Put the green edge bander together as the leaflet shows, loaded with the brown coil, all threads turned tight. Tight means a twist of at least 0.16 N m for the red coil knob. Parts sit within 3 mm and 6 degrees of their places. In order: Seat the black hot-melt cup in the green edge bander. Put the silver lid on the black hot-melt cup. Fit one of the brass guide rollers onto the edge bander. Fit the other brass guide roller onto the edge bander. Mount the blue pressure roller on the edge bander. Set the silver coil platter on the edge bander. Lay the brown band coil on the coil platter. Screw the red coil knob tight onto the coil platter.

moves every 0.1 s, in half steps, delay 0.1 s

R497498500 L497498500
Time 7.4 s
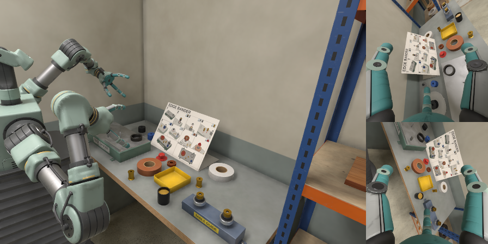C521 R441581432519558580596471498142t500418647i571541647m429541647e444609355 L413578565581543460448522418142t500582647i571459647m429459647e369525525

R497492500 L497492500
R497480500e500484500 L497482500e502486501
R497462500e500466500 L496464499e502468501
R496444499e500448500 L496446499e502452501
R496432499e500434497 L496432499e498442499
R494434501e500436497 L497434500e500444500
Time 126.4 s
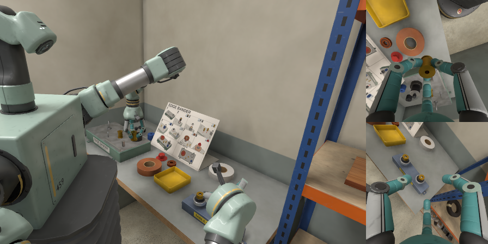C521 R539612387519557580597500477072t500456647i538522647m462522647e494609288 L442617501500600501443500418020t500517647i516491646m485491646e486524461

B505541563
B506547571
B506550576
B505551578
B505550577
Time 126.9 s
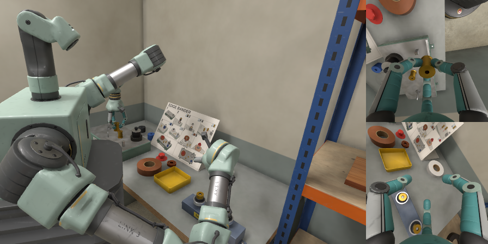C521 R530612445499558582600500501072t500456647i538522647m462522647e511609336 L408618531499600500465500406020t500517647i516491646m485491646e460524501

L495494494i482514488m517513489 B505547571
B505541563
B504533552
B503525539
B502515523
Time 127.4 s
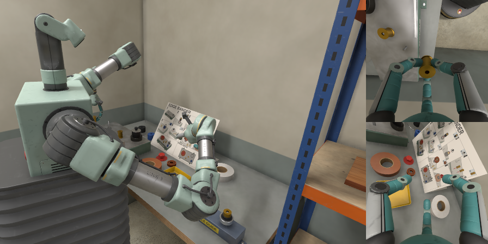C521 R511612489482558580598500522072t500456647i538522647m462522647e515609377 L373619548500600499486499401020t500517647i516491646m484491646e431524529

hold
hold
hold
hold
hold
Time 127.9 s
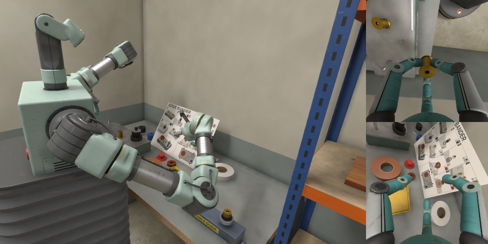C521 R510612490481557580597500523072t500456647i538522647m462522647e515609380 L372618547500600500487500401020t500517647i516491646m484491646e429524531

hold
hold
hold
hold
hold
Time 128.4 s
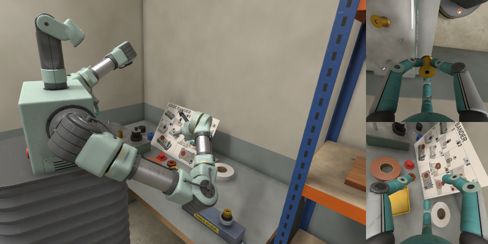C521 R509612491481557580597500523072t500456647i538522647m462522647e515609381 L371618548500600500487500401020t500517647i516491646m484491646e429524531

hold
hold
hold
L504500502500496500500
L510504503500492500500
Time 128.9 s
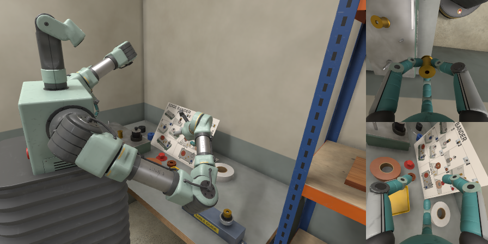C521 R509612491481557580597500523072t500456647i538522647m462522647e515609381 L371618548500600500487500401020t500517647i516491646m484491646e429524531

L519510511500486500500
L526514514500480500500
L535522524500474500500m517514489
L541526529500468500500
L550532534498462499500
